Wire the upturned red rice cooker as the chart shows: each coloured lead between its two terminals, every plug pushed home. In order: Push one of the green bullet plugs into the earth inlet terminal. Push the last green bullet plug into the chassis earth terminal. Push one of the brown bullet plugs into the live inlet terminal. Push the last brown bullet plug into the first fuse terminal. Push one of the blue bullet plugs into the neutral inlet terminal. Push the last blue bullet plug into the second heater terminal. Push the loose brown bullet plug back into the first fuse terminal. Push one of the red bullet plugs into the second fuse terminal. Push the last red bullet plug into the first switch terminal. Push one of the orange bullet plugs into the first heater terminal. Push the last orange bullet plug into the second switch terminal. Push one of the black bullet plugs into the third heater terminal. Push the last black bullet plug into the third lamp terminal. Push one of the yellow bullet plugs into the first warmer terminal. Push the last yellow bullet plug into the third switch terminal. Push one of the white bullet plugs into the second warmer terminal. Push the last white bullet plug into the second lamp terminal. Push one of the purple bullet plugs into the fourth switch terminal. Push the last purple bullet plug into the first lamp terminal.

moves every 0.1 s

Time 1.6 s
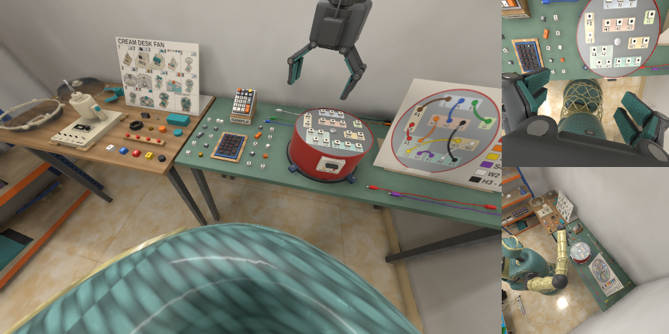C553 R537547347500600500585500447112e630488266 E533552

B447496566
B453497559
B459498550
R502500500 B465498542
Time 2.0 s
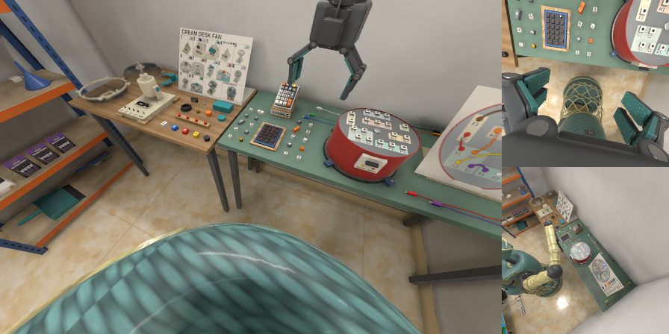C553 R537546348500600500585500447112e629488267 E533552

B473499533
B482499522
R502501500 B491499511
hold
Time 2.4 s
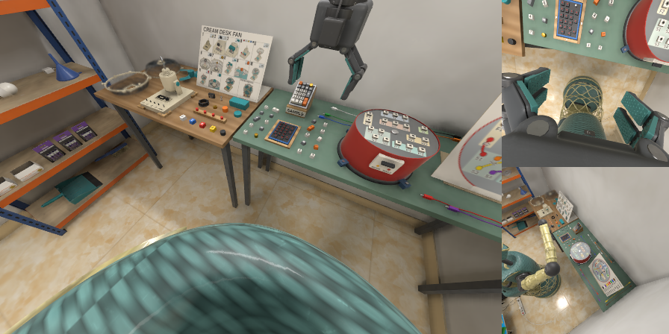C553 R537547347500600501585500447112e627488268 E533552

R501500500
hold
hold
R500501500 B500500500
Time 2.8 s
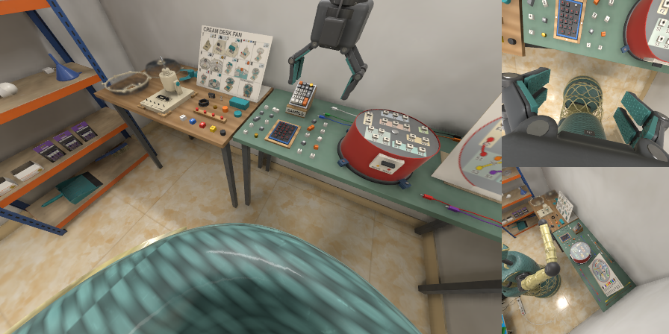C553 R537547347500600500585500447112e627489267 E533552

R500506500e500506500
R500514500e500514500
R500520500e500520500
R500521500e500521500
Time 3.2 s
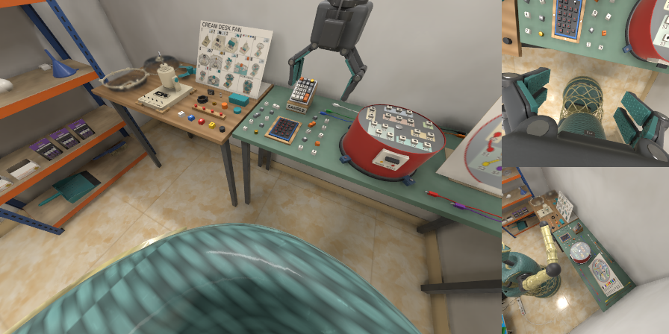C553 R537547347500600500585500447112e627488267 E533552

R499518500e499519500
R499510500e499512500
hold
hold
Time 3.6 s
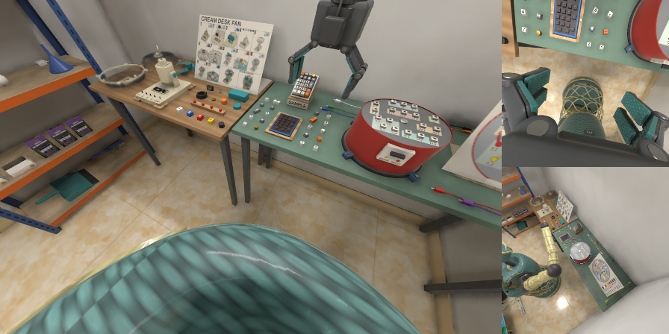C553 R537546347500600500585500447112e627488267 E533552

hold
hold
hold
E491497
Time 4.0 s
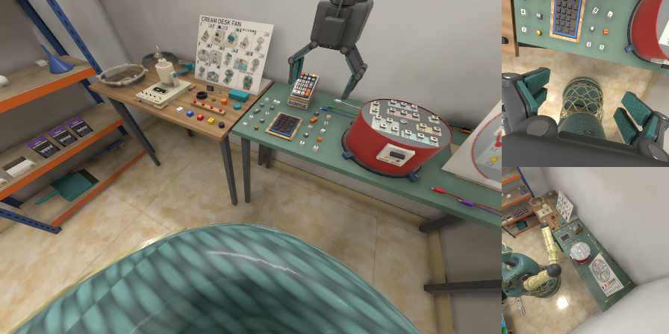C553 R537546347500600500585500447112e627489267 E533552

R500500500 E467488
E434477
E401465
E377457
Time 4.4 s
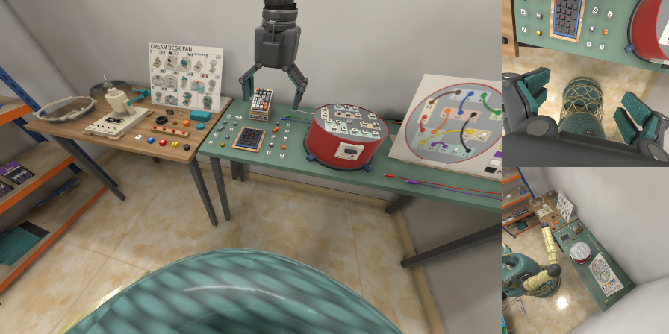C547 R502549352500600500596500473112e611491301 E517546

E368453
E374455
E396463
E430475
